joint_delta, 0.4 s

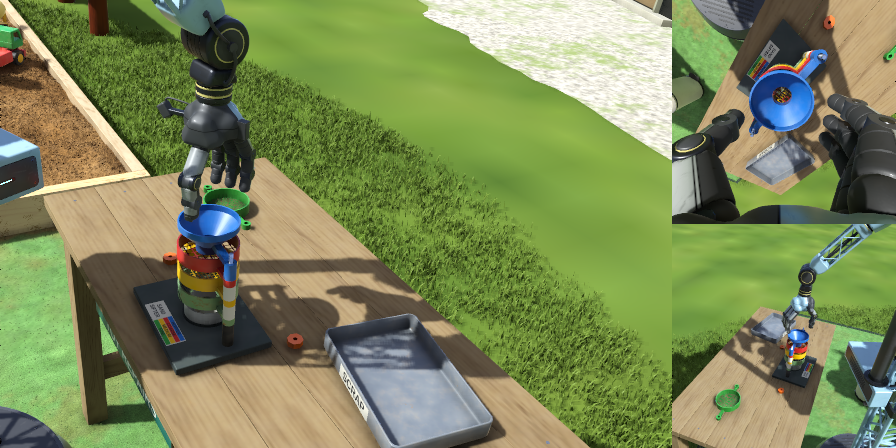R joints -18 26 39 123 -26 39 -27, 395 410 1049, 0 0 -100, -20 98 0, 109, tips 0 -67 176, 30 66 179, 0 66 178, -30 65 178. Torso joints 584. Base. Camera 1096 -392 1652, -41 75 -52, 83 54 12

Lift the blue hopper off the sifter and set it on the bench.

R494507493504492491506514t500493500i500506500m500507500r500507500
